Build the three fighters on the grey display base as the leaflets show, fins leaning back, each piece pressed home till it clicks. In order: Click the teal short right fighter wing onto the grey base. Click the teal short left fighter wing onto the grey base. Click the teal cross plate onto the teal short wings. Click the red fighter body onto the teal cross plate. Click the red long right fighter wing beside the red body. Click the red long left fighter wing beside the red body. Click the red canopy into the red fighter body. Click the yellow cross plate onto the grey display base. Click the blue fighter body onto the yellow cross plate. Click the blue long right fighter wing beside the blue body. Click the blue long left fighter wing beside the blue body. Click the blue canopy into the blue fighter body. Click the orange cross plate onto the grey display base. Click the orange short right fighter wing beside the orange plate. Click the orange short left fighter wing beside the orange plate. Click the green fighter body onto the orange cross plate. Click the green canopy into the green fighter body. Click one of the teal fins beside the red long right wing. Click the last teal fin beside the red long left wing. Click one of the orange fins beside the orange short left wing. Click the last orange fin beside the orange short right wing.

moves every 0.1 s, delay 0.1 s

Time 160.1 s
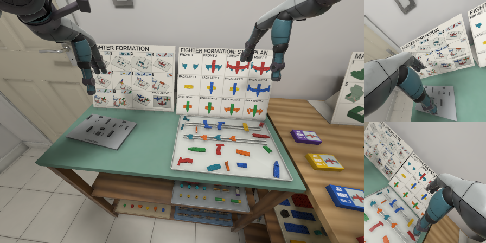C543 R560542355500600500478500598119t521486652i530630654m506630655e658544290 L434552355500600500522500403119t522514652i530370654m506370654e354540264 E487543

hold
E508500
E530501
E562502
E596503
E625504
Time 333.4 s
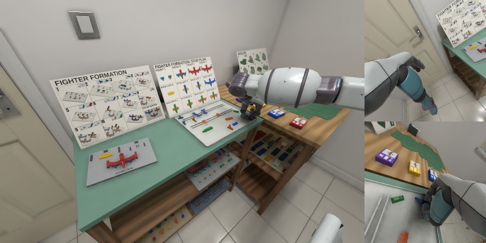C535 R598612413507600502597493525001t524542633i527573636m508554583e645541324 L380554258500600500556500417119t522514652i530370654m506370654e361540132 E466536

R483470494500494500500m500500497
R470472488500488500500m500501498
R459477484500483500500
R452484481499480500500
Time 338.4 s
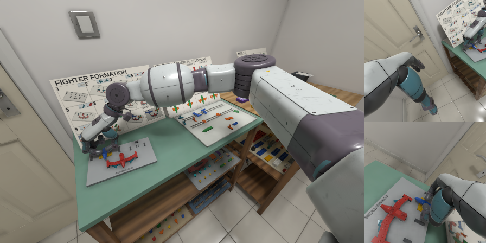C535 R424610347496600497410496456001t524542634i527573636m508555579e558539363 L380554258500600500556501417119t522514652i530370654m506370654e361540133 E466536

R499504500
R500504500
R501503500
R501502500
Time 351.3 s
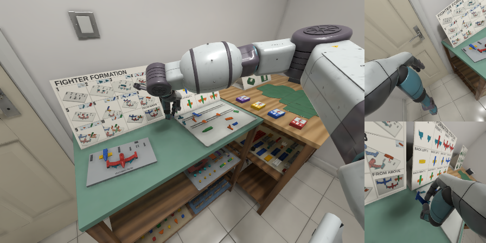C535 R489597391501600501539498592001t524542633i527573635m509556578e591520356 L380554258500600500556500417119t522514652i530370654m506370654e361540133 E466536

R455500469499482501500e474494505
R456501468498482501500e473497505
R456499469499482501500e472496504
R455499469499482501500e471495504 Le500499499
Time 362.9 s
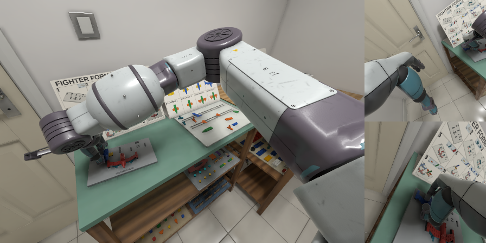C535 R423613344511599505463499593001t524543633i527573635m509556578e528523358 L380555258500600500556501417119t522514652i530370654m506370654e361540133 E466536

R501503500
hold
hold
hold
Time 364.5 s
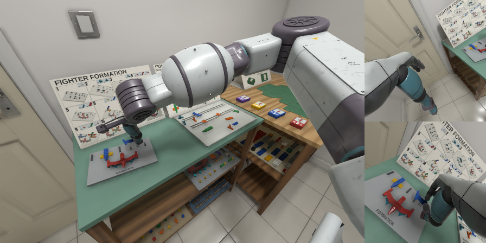C535 R459598355506600507438498578001t524543633i527573635m509556578e577516358 L380554258500600501556501417119t522514652i530370654m506370654e361540133 E466536

R553501516498484502500e580518476
R553500516498484502500e577521471
R553500516498484502500
R553501515498484501500e567530464
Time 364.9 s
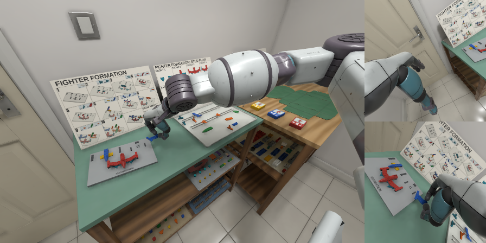C535 R480600361502600506422498562001t524543633i527573635m509556578e610524349 L380555258500600501556501417119t522514652i530370654m506370654e361541132 E466536

R553500516498484501500
R553500517497484501500
R552499517497485501500
R552501516497486501500
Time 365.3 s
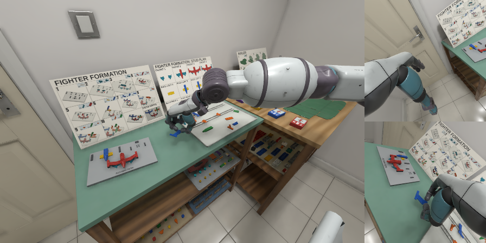C535 R503599367499600504410497543001t524543633i527573635m509556578e636535333 L380554258500600501556501417119t522514652i530370654m506370654e361540132 E466536

R552503516498487500500
R552507516498488500500
R548513515498489500500
R542519514498491500500
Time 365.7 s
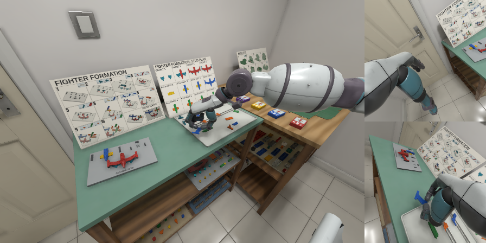C535 R524601374497600502403497525001t524543633i527573635m509556578e651543319 L380554258500600501556501417119t522514652i530370654m506370654e361540133 E466536

R531524510498494499500
R519527506499497499500
R508523503
R503518502500499499500
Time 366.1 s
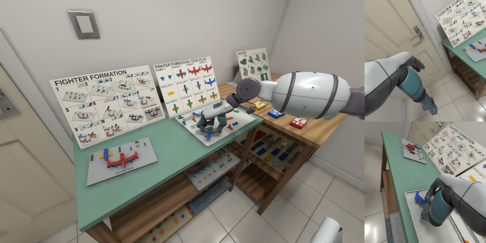C535 R536611377497600501402497518001t524543633i527573635m509556578e655546312 L380554258500600500556501417119t522514652i530370654m506370654e361540133 E466536

R501511500
R500506500
R500502500
hold
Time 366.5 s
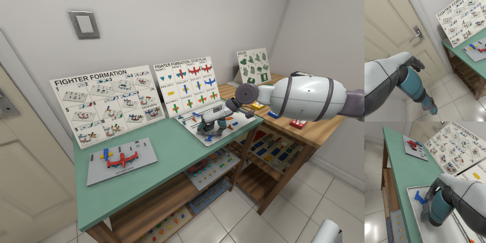C535 R536615378498600501401498517001t524543633i527573635m509556578e655546313 L380554258500600500556500417119t522514652i530370654m506370654e361540133 E466536

hold
R500493499
R498484499
R493475498500502500500
R486471496500503500500
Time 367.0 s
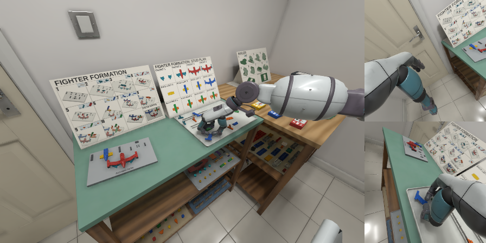C535 R536612377498600501402498517001t524543633i527573635m509556578e655546312 L380554258500600500556500417119t522514652i530370654m506370654e361540133 E466536

R473472492500506500500
R461476489500508499500
R453482486501510499500
R450488485501512499500e475484529 Le499500500
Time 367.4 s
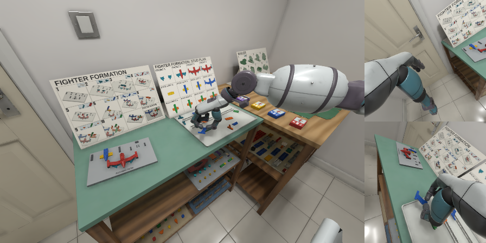C535 R525601374498600501403498525001t524543633i527573635m509556578e652543317 L380554258500600500556501417119t522514652i530370654m506370654e361540133 E466536

R448493484501513499500e470480532 Le499500500
R447495484502514500500e464478535 Le499500500
R447500484502515499500t502505498e459478536
R447500484502516499500
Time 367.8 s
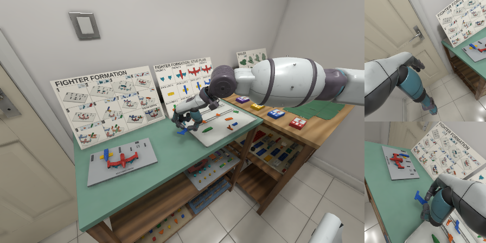C535 R504598368500600502409499542001t524543633i527573635m509556578e639537331 L380555258500600500556500417119t522514652i530370654m506370654e361541133 E466536

R447500484502516499500
R447500484502517499500
R447500484501517499500e431479534 Le501495497
R446500484501517499500e427478531
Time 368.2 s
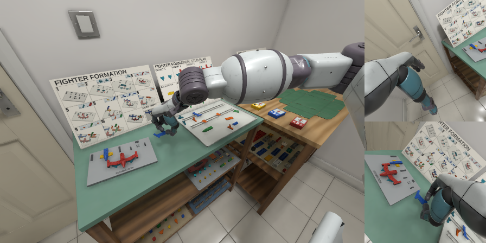C535 R482597362503600503422500562001t525543634i527573635m509556578e617527346 L380554258500600500556500417119t522514652i530370654m506370654e361541133 E466536

R446500485502516499500e423480526
R447501485502516498500e420484521
R447500484501515498500e419487515 Le500499498
R447500484501515499500e421489510
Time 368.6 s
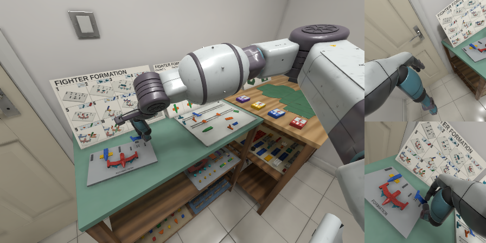C535 R460597355506600503439501579001t525543634i527573635m509556578e585519357 L380554258500600500556500417119t522514652i530370654m506370654e361541133 E466536

R447501484501514499500e423491505
R448504485501512498500e423496500
R450509486501510498500e429502497
R455515487500509499500e439506495
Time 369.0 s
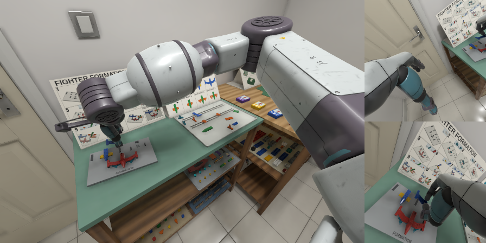C535 R438597349508600502456502590001t525543634i527573635m509556578e553516360 L380554258500600500556500417119t522514652i530370654m506370654e361540133 E466536

R467521490500507500500e453510495
R479523494501504500500
R490521497
R498518499
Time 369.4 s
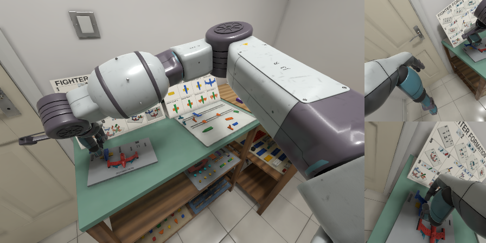C535 R424606345510599501466502594001t525543634i527573635m509556578e532520358 L380555258500600500556500417119t522514652i530370654m506370654e361540133 E466536

R500510500500500501500
hold
hold
hold
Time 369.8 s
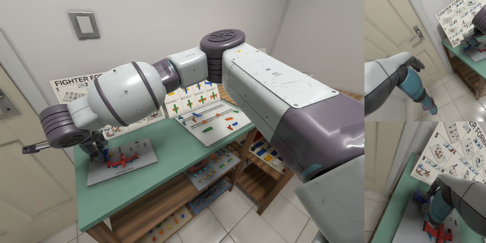C535 R423611344510600502466502594001t525543634i527573635m509556578e530523358 L380555258500600500556500417119t522514652i530370654m506370654e361540132 E466536

hold
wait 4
R500492500
R502485501e504489499 Le500501500
R509478503500499500500
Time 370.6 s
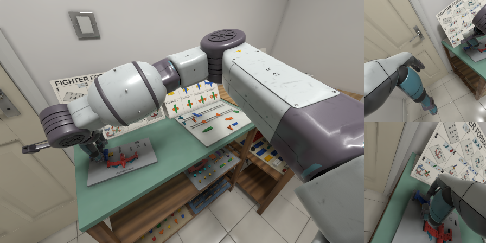C535 R423610344510600502466502594001t525543634i527573635m509556578e531523358 L380555258500600500556500417119t522514652i530370654m506370654e361540132 E466536

R519477505500497500500
R533481509500494501500
R544488513500491501500e558493505
R550495515499489501500e568499504
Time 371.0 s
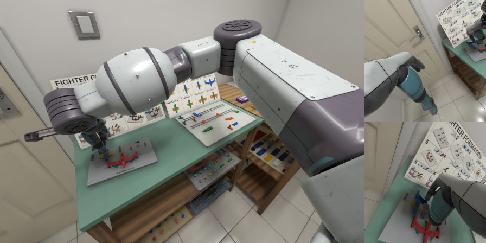C535 R430600347509600503461501592001t525543634i527573635m509556578e542518359 L380554258500600501556501417119t522514652i530370654m506370654e361540133 E466536

R551498515499488501500e573503501
R552500515499487501500e577507497
R553500515499486501500e577509491
R553500516499485501500e579512486 Le500499500
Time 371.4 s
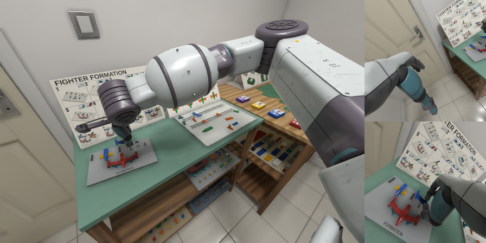C535 R451599352506600504446500584001t525543634i527573635m509556578e571518360 L380554258500600501556501417119t522514652i530370654m506370654e361540132 E466536

R552500516499484501500e579514481
R552499516499484502500e577515475
R553501515498484501500e574520471
R552500516498483501500e569520467
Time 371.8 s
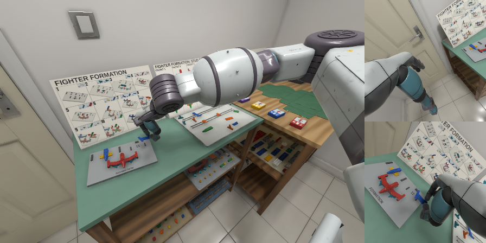C535 R473599359504600505428499570001t525543634i527573635m509556578e603524352 L380554258500600501556501417119t522514652i530370654m506370654e361540132 E466536

R552500516498483502500e564520463
R552500516499484502500e559521461
R552500516498485501500e551521462
R552500516498485501500t500505497i501496499e544521462
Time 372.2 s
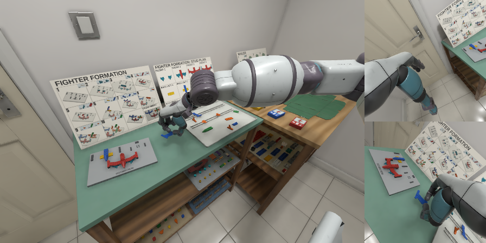C535 R495599365501600504414498551001t525543634i527573635m509556578e631533337 L380554258500600501556501417119t522514652i530370654m506370654e361540132 E466536

R552501517498485501500e538520464
R552504516498486500500e532518467
R551507516498488500500
R547514515498489500500
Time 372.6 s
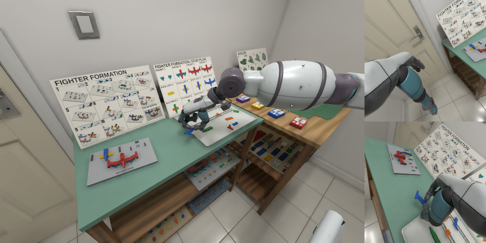C535 R516599372498600503405497531001t524543633i527574636m509556578e648541322 L380554258500600501556501417119t522514652i530370654m506370654e361540132 E466536

R541520513498491500500
R529524510499494500500
R518526506499497499500
R509523503
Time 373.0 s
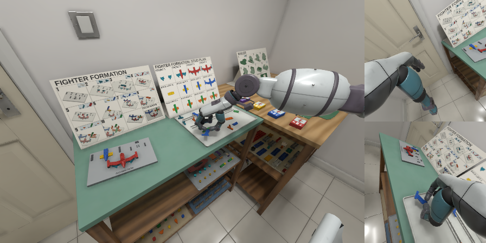C535 R533607377497600501402497519001t524543633i527574636m509556578e655546313 L380554258500600501556501417119t522514652i530370654m506370654e361540132 E466536

R503518501
R500511500
R500506500
hold
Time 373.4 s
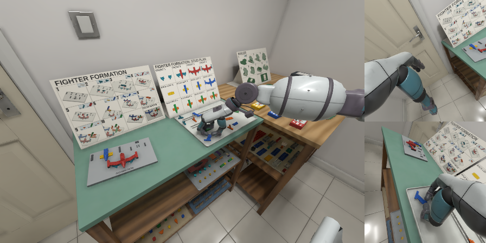C535 R536615378498600500402498518001t524543633i527574636m509556578e655546313 L380554258500600500556500417119t522514652i530370654m506370654e361540132 E466536

R500501500
hold
R500501500500499500500
hold
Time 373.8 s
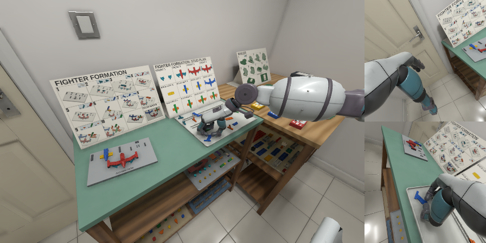C535 R536615378498600500402498518001t524543633i527574636m509556578e655546313 L380554258500600500556501417119t522514652i530370654m506370654e361540133 E466536

hold
Rt500503499i500496498
Rt500501500i500499500
Rt500499500i500501500
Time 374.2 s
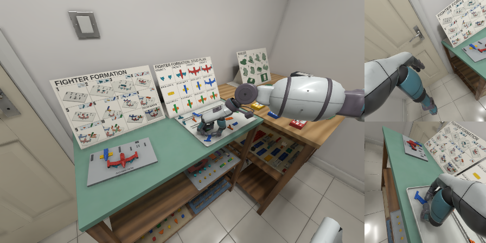C535 R536615378498600500401498517001t524543633i527574636m509556578e655546313 L380554258500600500556500417119t522514652i530370654m506370654e361540133 E466536

hold
Rt500499500i500502500
Rt500498500
R500500500t500499500i500502501
R500496500i500503501
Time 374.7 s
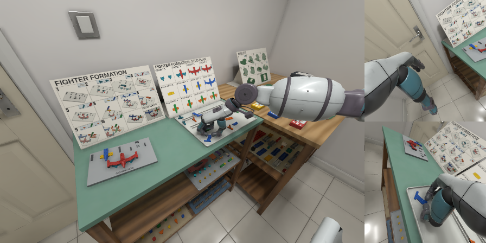C535 R536615378498600500401498517003t524542633i527574636m509556578e655546313 L380554258500600500556500417119t522514652i530370654m506370654e361540133 E466536

R500492500
R500487500m500499504
R500483500i499500499m500498508
R500477500i499499499m500498509
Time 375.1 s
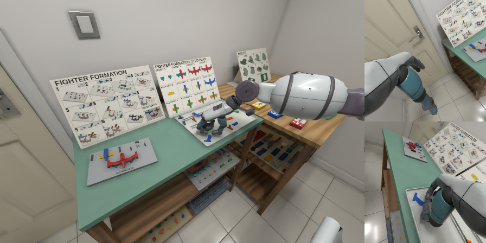C535 R536611378498600501401498517004t524541633i527577637m509555580e655546313 L380554258500600500556500417119t522514652i530370654m506370654e361540132 E466536

R500474500t500499500m500499509
R501485501m500501507
R501501501
R501512501
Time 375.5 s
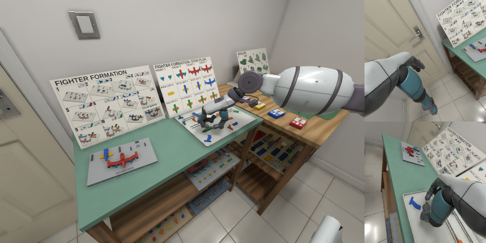C535 R536604378498600501402498517004t524541633i526576636m509554591e655546312 L380554258500600500556501417119t522514652i530370654m506370654e361540133 E466536

R500513500m500500501
R500509500m500500501
hold
hold
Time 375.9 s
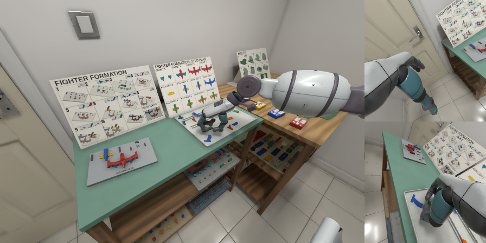C535 R536608378498600500401498517004t524540633i526576636m509554592e655546312 L380554258500600500556500417119t522514652i530370654m506370654e361540132 E466536

hold
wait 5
R500504499500497500500
R499509498500495500500
R499513497500494500500
